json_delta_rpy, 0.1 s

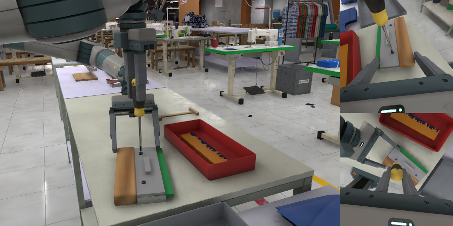R 547 -234 196, 0 0 -100, 33 -94 0, 31. L 545 -199 36, -15 -75 -64, -98 19 0, 111. Base. Camera 384 -969 389, 31 90 -31, 94 -33 -2

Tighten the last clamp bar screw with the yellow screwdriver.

{"right": {"position": {"x": -0.3, "y": 0.4, "z": -2.5}, "rotation": {"roll": 0.1, "pitch": -0.2, "yaw": -5.1}, "grip": 0.00}, "left": {"grip": 0.83}}
